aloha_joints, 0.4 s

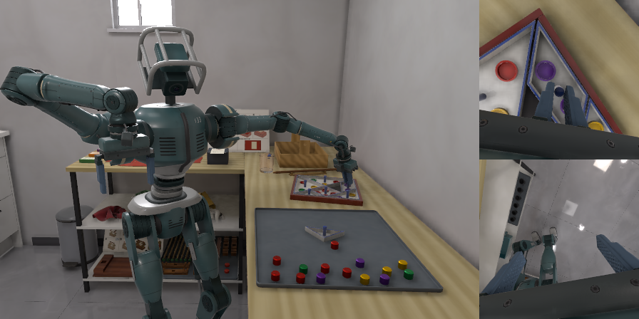R joints -21 129 34 112 -54 83 -141, 382 -291 291, 0 0 -100, 0 -100 0, 110. L joints 97 95 -118 56 -94 58 50, 252 813 48, 3 34 -94, 99 -11 0, 16. Torso joints 440. Base. Camera 1216 -552 583, -78 57 -26, 59 81 1
[1.685, 1.658, -2.062, 0.974, -1.643, 1.015, 0.869, 0.15, -0.369, 2.243, 0.590, 1.962, -0.950, 1.447, -2.469, 1.00, 0.440, 0.000, 0.000, 0.000]

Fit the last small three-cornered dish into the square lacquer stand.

[1.692, 1.667, -2.040, 0.988, -1.665, 1.036, 0.874, 0.22, -0.369, 2.242, 0.590, 1.962, -0.950, 1.447, -2.469, 1.00, 0.440, 0.000, 0.000, 0.000]
